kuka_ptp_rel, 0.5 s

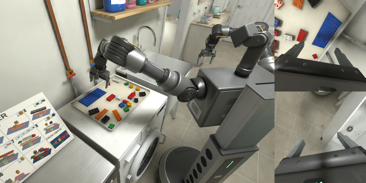R joints 120 16 -117 86 -74 30 157, 575 -173 142, 0 0 -100, 0 100 0, 110. L joints 2 124 -25 97 -54 18 74, 361 716 147, 18 20 -96, 42 87 26, 103. Torso joints 648. Base. Camera -460 599 733, 76 -14 -63, -15 -99 3

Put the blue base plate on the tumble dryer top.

R: PTP_REL {A1 0.00, A2 0.13, A3 0.01, A4 0.12, A5 0.03, A6 -0.05, A7 0.01}
L: PTP_REL {A1 -9.23, A2 -7.67, A3 0.37, A4 -10.81, A5 11.00, A6 -8.02, A7 -19.02}
